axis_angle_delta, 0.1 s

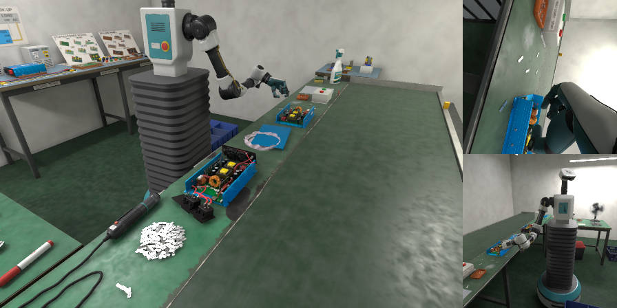R 369 -509 75, -58 -56 -60, 69 -72 0, 18, tips 17 23 106, 17 70 108, 6 43 75, -10 40 66, -21 39 60. Base. Camera -1191 -907 556, 79 38 -48, 43 -90 0

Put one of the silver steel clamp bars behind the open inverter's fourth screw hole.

position: 0.1 0.2 -3.9; rotation: 0.24 -0.37 -0.90 1.1; gripper: 1.8; thumb: 0.0 0.0 0.0; index: 0.0 0.0 0.0; middle: 0.0 0.0 0.0; ring: 0.0 0.0 0.0; little: 0.0 0.0 0.0
base: 0.0 0.0 0.0
